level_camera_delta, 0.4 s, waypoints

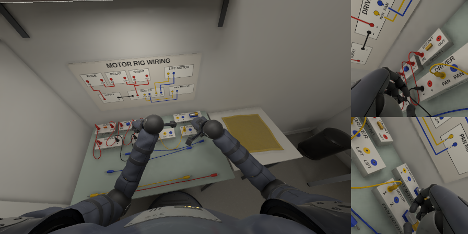R 127 569 351, 23 97 12, -46 0 89, 9, tips 18 30 106, 18 64 107, 7 43 74, -10 40 66, -22 39 59. L -176 537 305, -35 91 -20, 40 -5 -91, 6, tips 18 -31 106, 18 -62 108, 6 -43 74, -10 -40 66, -22 -39 59. Base. Camera 677, 0 78 62, 100 0 0

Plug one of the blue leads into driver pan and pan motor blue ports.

R516536491519498465501t500499500i500500500m500500499r500500500l500500500 L446547478500544527499t500500499i500500499m500500500r500500500l501500500 B500500500
